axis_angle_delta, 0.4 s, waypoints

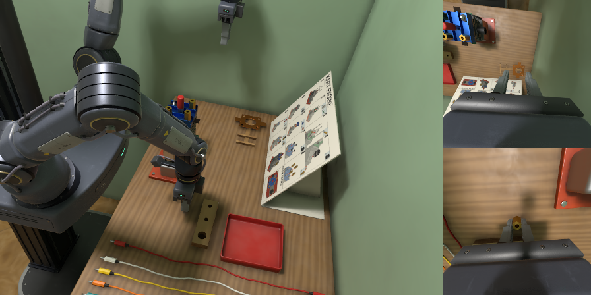R 412 -52 841, 0 0 -100, 1 100 0, 17. L 416 380 1158, 0 0 -100, 0 100 0, 36. Base. Camera 543 -636 1623, -7 73 -68, 98 18 10

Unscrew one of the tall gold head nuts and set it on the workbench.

right position: 0.0 0.0 0.0; rotation: 0.97 -0.12 0.20 0.2; gripper: 2.8
left position: 0.0 0.0 0.0; rotation: -0.52 0.51 0.68 0.3
base: 0.0 0.0 0.0
